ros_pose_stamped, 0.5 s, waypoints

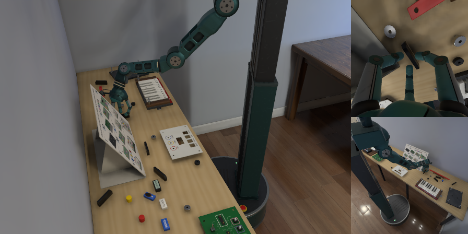R 605 66 38, 0 0 -100, -59 -81 0, 31, tips 0 -24 152, 20 12 152, -20 12 152. Base. Camera 185 1385 954, 8 -81 -58, -100 -8 -3
pose: {position: {x: 0.6048, y: 0.0664, z: 0.0378}, orientation: {x: 0.951, y: -0.310, z: 0.000, w: 0.001}}
gripper: {position: 0.0305}
thumb: {thumb_x: 0.0000, thumb_y: -0.0240, thumb_z: 0.1522}
index: {index_x: 0.0202, index_y: 0.0116, index_z: 0.1525}
middle: {middle_x: -0.0203, middle_y: 0.0117, middle_z: 0.1521}
base: {forward: 0.0000, left: 0.0000, turn_left: 0.000}

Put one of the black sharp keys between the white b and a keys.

pose: {position: {x: 0.6050, y: 0.0664, z: 0.0293}, orientation: {x: 0.951, y: -0.310, z: 0.000, w: 0.001}}
gripper: {position: 0.0255}
thumb: {thumb_x: 0.0000, thumb_y: -0.0190, thumb_z: 0.1523}
index: {index_x: 0.0161, index_y: 0.0096, index_z: 0.1525}
middle: {middle_x: -0.0163, middle_y: 0.0097, middle_z: 0.1521}
